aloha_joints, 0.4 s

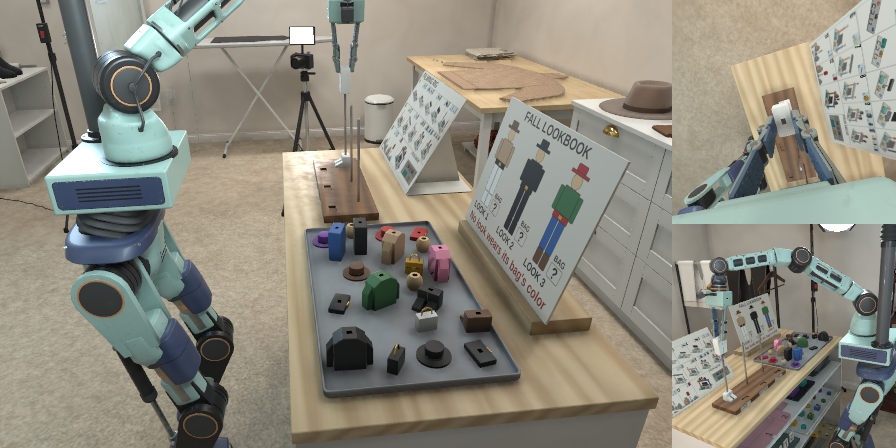R joints -25 51 39 50 -23 78 -36, 511 468 331, 0 18 -98, 100 -2 -1, 27. Torso joints 418. Base. Camera 319 -1039 586, 9 89 -45, 99 -11 -2
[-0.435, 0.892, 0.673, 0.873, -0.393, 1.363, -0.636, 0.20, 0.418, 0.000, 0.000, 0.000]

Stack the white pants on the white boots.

[-0.432, 0.901, 0.669, 0.896, -0.395, 1.333, -0.634, 0.13, 0.418, 0.000, 0.000, 0.000]
